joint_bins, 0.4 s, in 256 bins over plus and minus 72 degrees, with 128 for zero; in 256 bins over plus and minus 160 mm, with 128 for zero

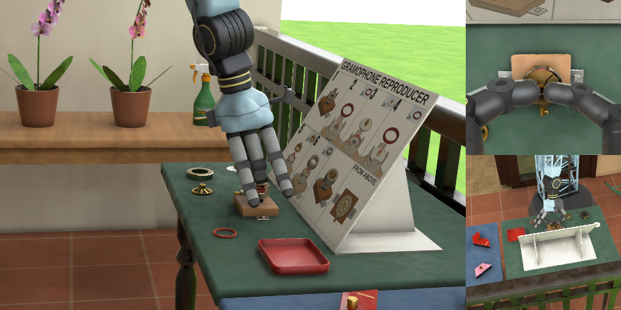R joints 30 40 -3 119 45 8 30, 607 -331 60, 27 -10 -96, -28 -96 2, 3, tips 0 -16 158, 30 115 165, 0 10 160, -30 115 165. Torso joints 480. Camera -1 -1462 453, 42 87 -26, 90 -42 5

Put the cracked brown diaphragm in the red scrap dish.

124 126 121 128 128 132 132 0 128 129 127 128 127 130 128 129 128 128 127 129 128
